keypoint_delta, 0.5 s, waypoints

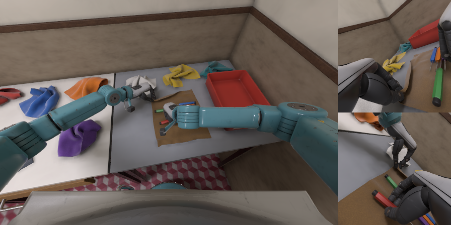R 1 527 298, -4 100 2, -35 -3 94, 11, tips 15 34 124, 21 60 125, 4 61 125. L -85 526 426, 39 91 13, -54 34 -77, 0, tips 15 -39 125, 21 -52 126, 5 -49 126. Base. Head 0 57. Camera 556, 0 84 54, 100 0 0

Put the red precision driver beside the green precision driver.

R490486533501499492511503472t500504499i500497499m500498500 L501500500497501496502497503t501487495i499511496m500505498 B500500500
